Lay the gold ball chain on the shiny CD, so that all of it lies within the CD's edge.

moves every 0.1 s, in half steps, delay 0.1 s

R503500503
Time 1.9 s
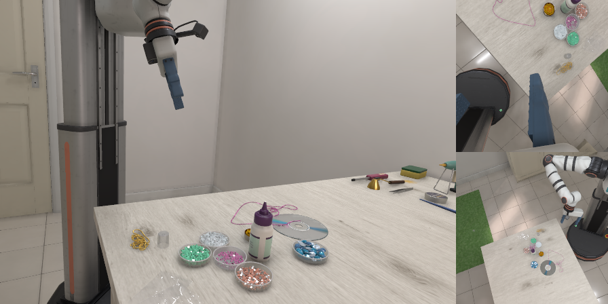C512 R475505409536590476512470405096e409432381

R504506498
R508518491501502499497
R517534483506502497500
R525548471507504496494
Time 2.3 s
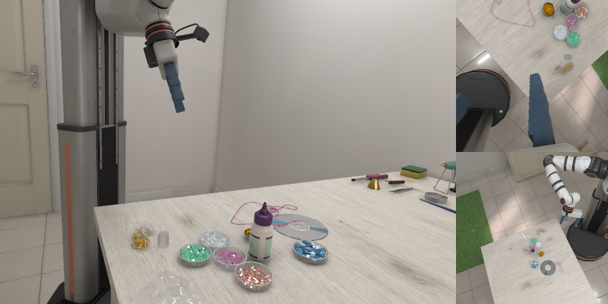C512 R476509406537590477511471405095e408435381

R525562460508506494500
R523572450510506493497
R516572443511506491500
R507570438512506490497
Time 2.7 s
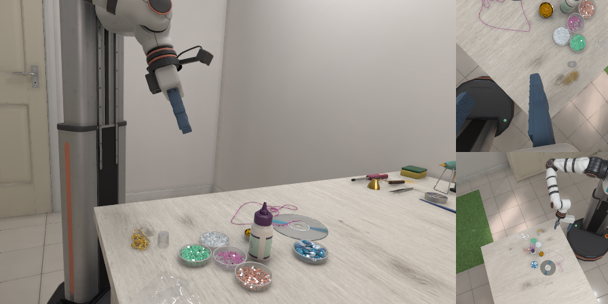C512 R481525395540590482505478403087e402448385

R497566434512506490500
R483560431512506490497
R471552429512506490500
R463546426511506491497
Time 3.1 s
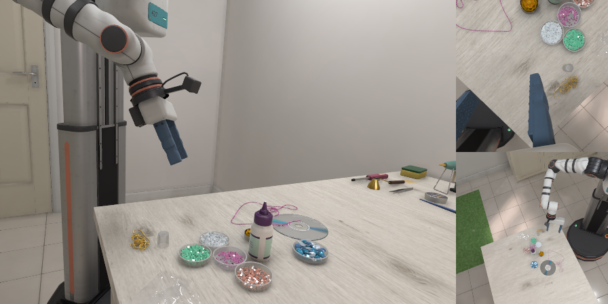C512 R477538380546588490499489401081e398452389

R454538426510506490500
R446532426510506490500
R443524432505508491500
R448518442504506493500
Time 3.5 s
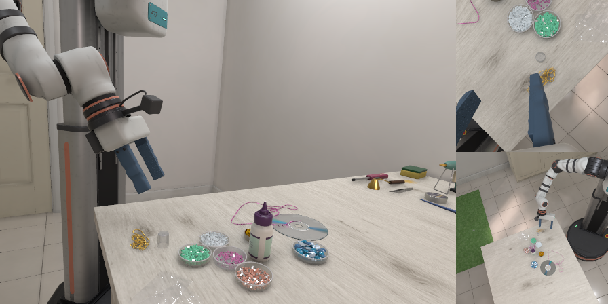C512 R466545364551586495494497400078e393458394

R459512456503504494500
R475506471501504496497
R488502486500502497497
hold
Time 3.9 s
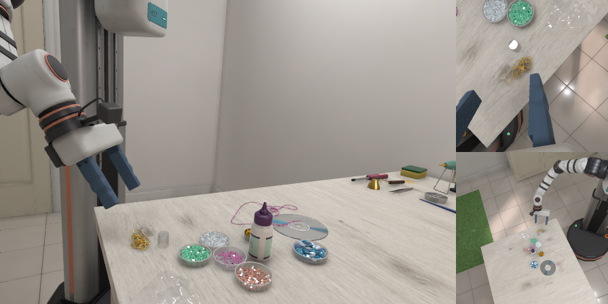C512 R459547357553585496492500400075e392460396

hold
hold
hold
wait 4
R511508503
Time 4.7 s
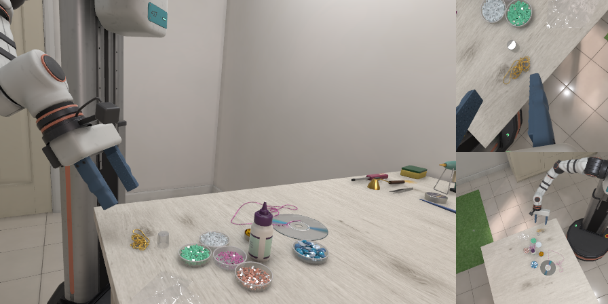C512 R459547357553584496492500400075e392460396

R521520501500496500496
R535536501501492501500
R545548502501490501494
R541550503500492500500
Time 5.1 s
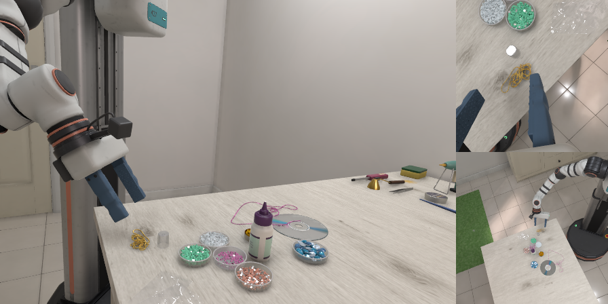C512 R466555356554584499497500400069e402472400

R530548504500494500500
R516540504
R506532503
R501524501
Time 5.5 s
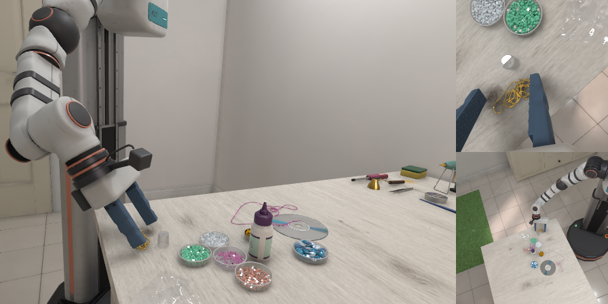C512 R471565357554584501500500400069e416479403

R500516503
R500514503
hold
hold
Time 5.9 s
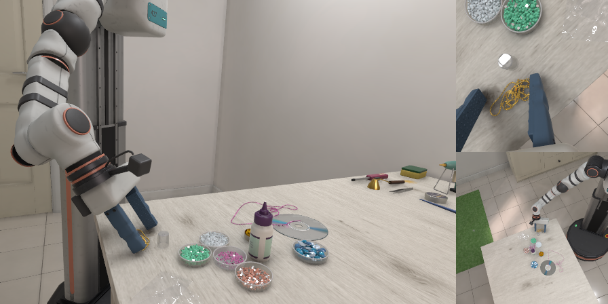C512 R471565357555584500500500400069e418479403

R499508501
R500502503500500503490
R500502503500500503460
R500502503501502501460
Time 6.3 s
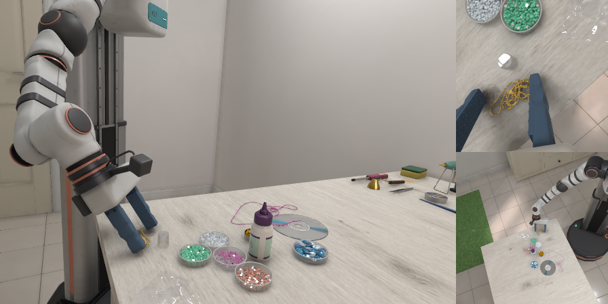C512 R471565357554584500500500400062e416479403

R500502503500502500460
R500502503499500501462
hold
hold
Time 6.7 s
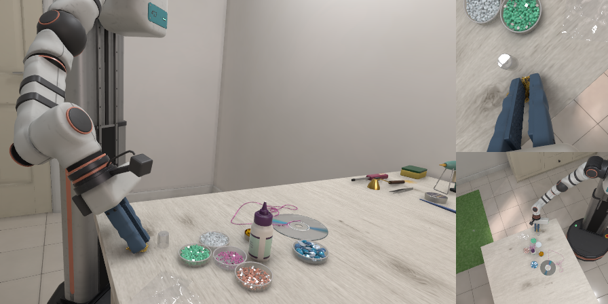C512 R471565357554584500500500400002e416479403

hold
R500500500
R500490500501504501500
R500474500504510501500
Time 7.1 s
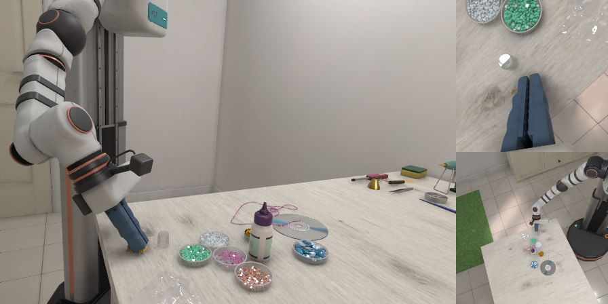C512 R471564357553585500499501400001e415479403

R501452499506516500500
R506436497508522500500
R511424497511526500500
R518416492513528498500
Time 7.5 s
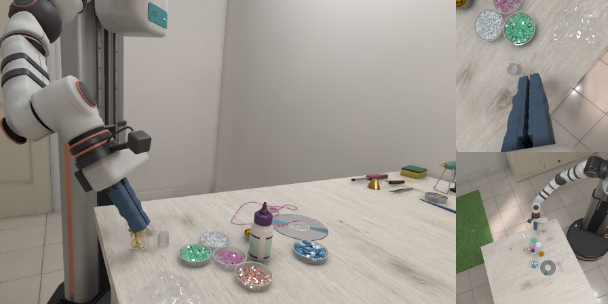C512 R472551355552585496482507402001e403471398

R525414491513528498500
R529418489513528498500
R529430489510524498500
R525442491508520500500
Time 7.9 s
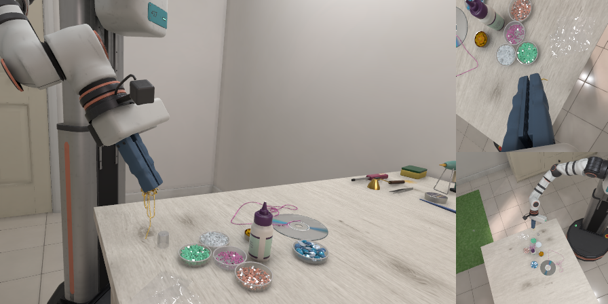C512 R477534353552585493462515409001e400457390

R520458494506514500500
R513472495503508500500
R506486500
hold
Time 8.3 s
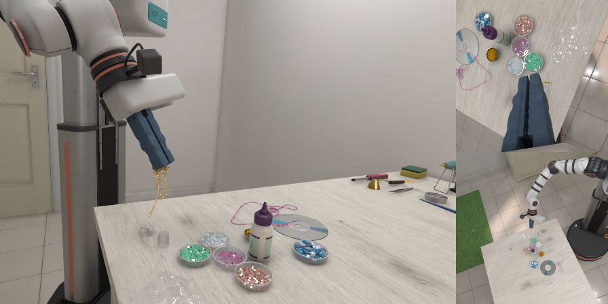C512 R480528351551586492456518412001e402451387

hold
hold
R501498501
hold
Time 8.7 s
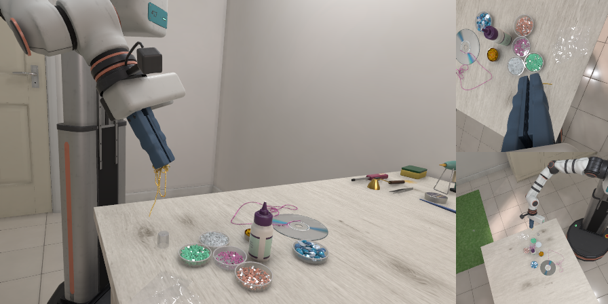C512 R480528351551585492456518412001e402451387

hold
hold
hold
hold
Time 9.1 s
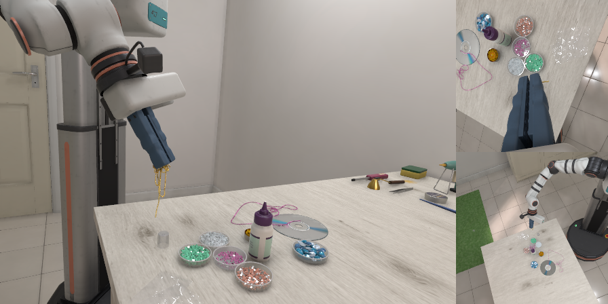C512 R480528351551585492456518412001e402451387

R509500505500502500500
R517498511
R530498518501502499500
R542500523500502497500
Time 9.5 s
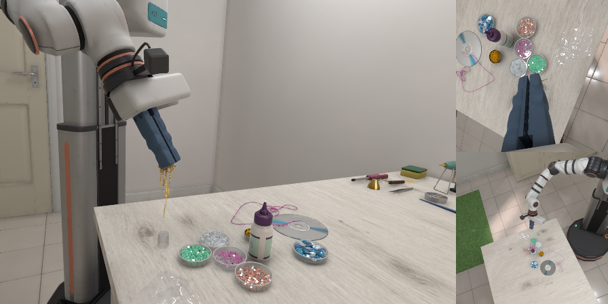C512 R484528353552585492455519413001e403455388

R556498528499504499500
R566496535500504497500
R577498541500504497500
R585498545500504497500
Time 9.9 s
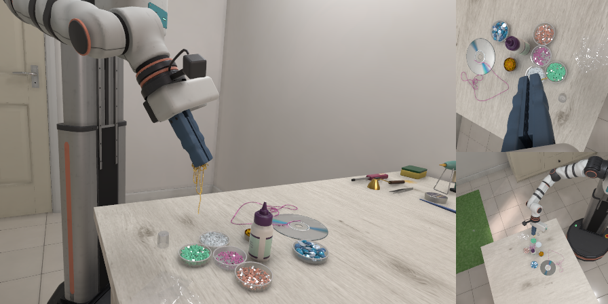C512 R498528360553584489453519414001e411465392

R587496547498504496500
R586496549498504496500
R586498549498506496500
R586498549498506496500
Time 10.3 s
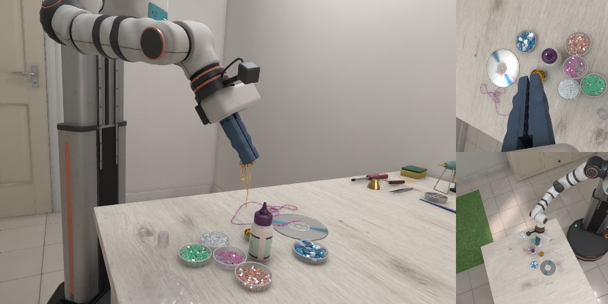C512 R518528370554583486450519416001e426476400

R586498549498504496500
R582498548500504497500
R572498544500504497500
R560498538498502496500
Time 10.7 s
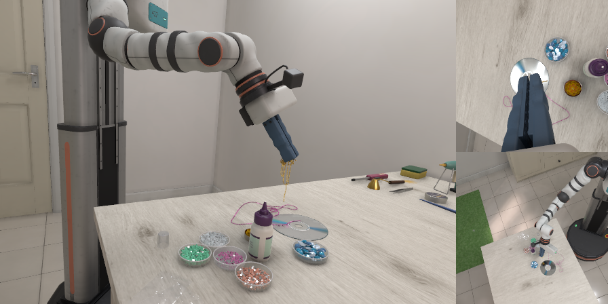C512 R537528380555582484447520418001e442479409

R547498531498502496500
R537500525500502497500
R524500518
R516498512
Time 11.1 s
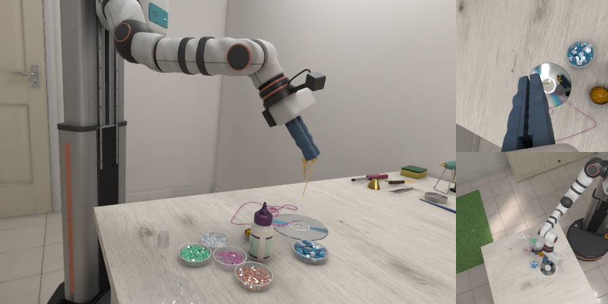C512 R546528386557581483446521418001e451478413

hold
R499500504
R497500503
hold
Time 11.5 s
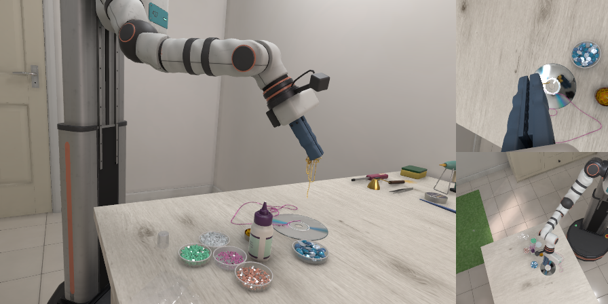C512 R547528386557581483446521418001e452478414

R499498501500502500500
hold
hold
hold
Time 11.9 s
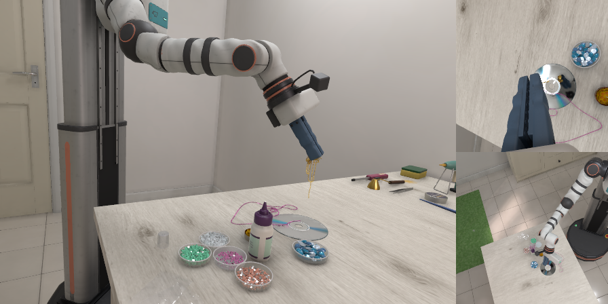C512 R547527386557581483446521419001e452478414

hold
hold
hold
R499500504
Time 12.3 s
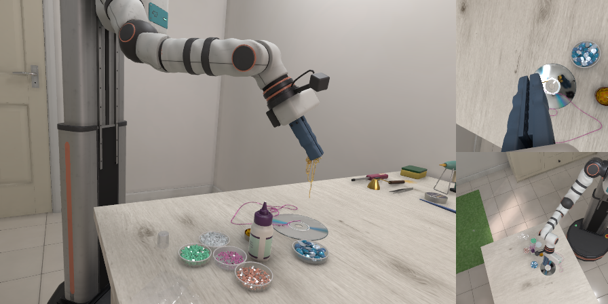C512 R547527386557581483446521419001e452478414

R499510504e499512499
R499522501e499526499
R499534501e499538499
R499544501e500542500
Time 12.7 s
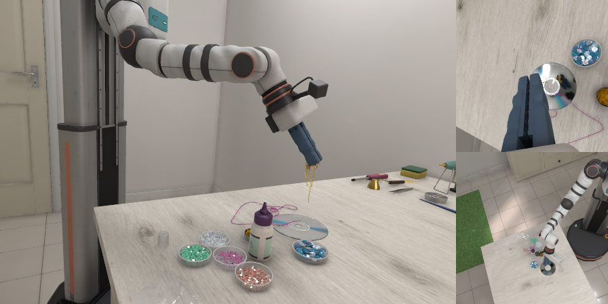C512 R547533386557581483446521419001e451483414

R500554503e501542501
R500548503e500542500
R499540501e499542499
R499540501e499542499
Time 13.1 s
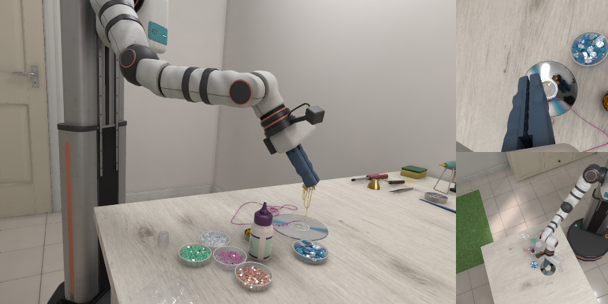C512 R547544386557581483446521419001e452492414

R499542501e499542499
R499538501e499542499
R499538501e499542499
R500540503e499542499
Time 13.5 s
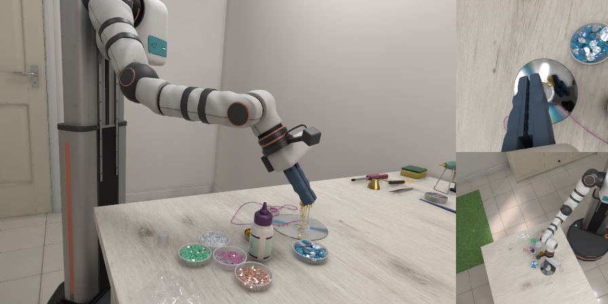C512 R547553386557581483446521419001e452502414

R500542503e500542500
R499538501e499542499
R497528503e497542497
R497514503e497528497
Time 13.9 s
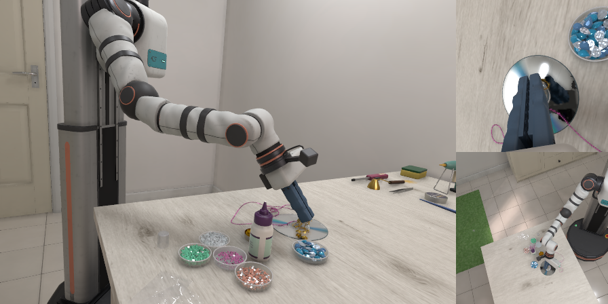C512 R547562386557580483446521419001e451511414

hold
hold
hold
hold
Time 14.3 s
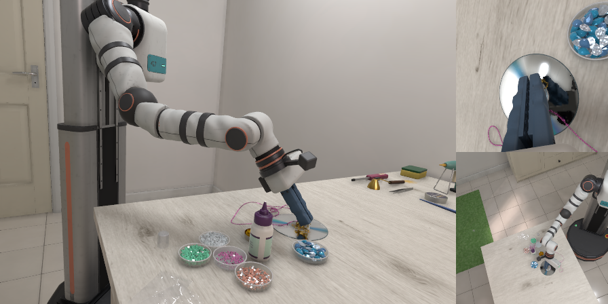C512 R547562386557581483446521419001e451513414

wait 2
R500498503499500499516
hold
R499500501500500500500
hold
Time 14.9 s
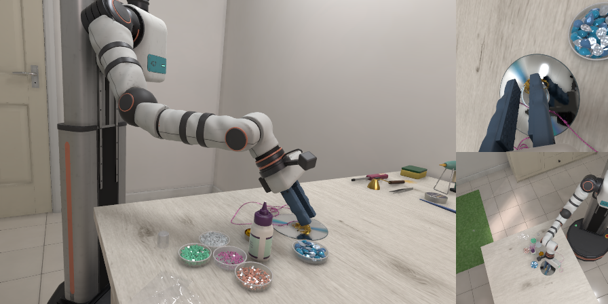C512 R547562386557580482446521419017e451513414

R499498501500500500507
R499490501
R497480500500500500517
R490466499
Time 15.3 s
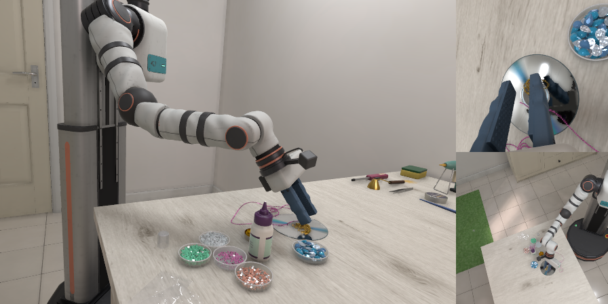C512 R547560386557580483446521419040e451513414

R480456500500500500529
R469446504
R458440507500500500532
R456440508
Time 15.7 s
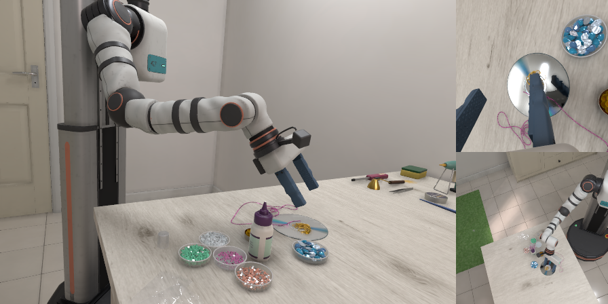C512 R540549387557580483446521418084e444514410

R461448507499500501512
R470462505
R482474505
R489486503
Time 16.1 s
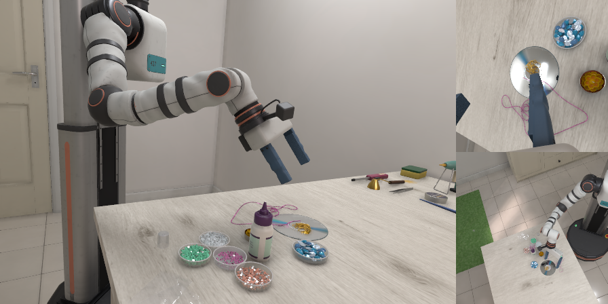C512 R534540387557580482446520418096e438512405

hold
hold
hold
hold
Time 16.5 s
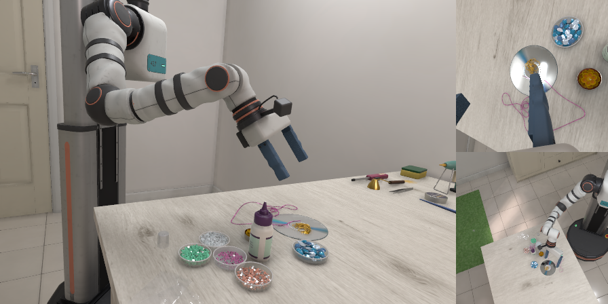C512 R533539387557580482446520418096e438512405

hold
hold
hold
hold
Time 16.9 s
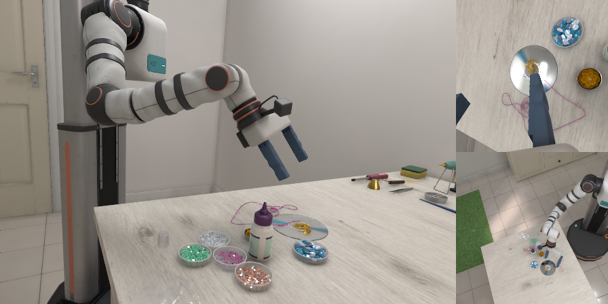C512 R533539387557580482446520418096e438512405

hold
hold
hold
hold
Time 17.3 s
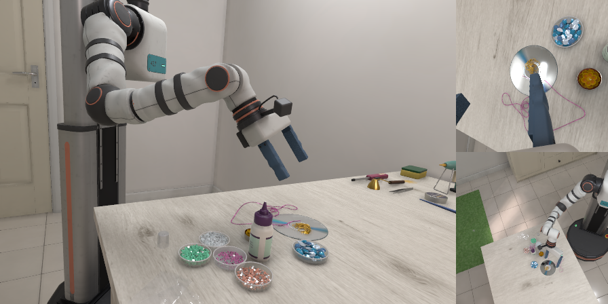C512 R533539387557580482446520418096e438512405

done
